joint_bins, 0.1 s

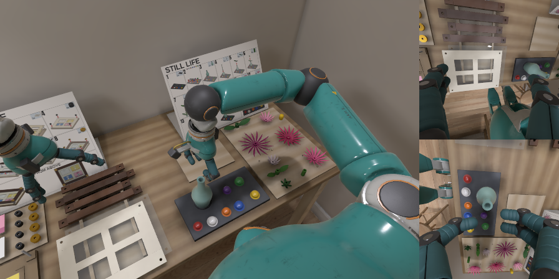R joints 106 44 -60 114 96 -100 87, 398 -26 200, 6 3 -100, 99 12 6, 32, tips 0 -25 130, 12 24 130, -12 24 130. L joints 102 85 -61 100 -66 93 -47, 479 273 265, 2 -24 -97, 0 -97 24, 126, tips 0 75 145, 12 -74 147, -12 -74 147. Torso joints 435. Base. Camera 46 133 750, 59 -31 -75, -48 -88 -1

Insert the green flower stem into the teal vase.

127 129 128 129 128 128 128 66 128 128 128 128 128 128 128 128 128 129 127 128 128 128 128 129 255 128 128 128 128 128 128 128 128 128 128 128 126 128
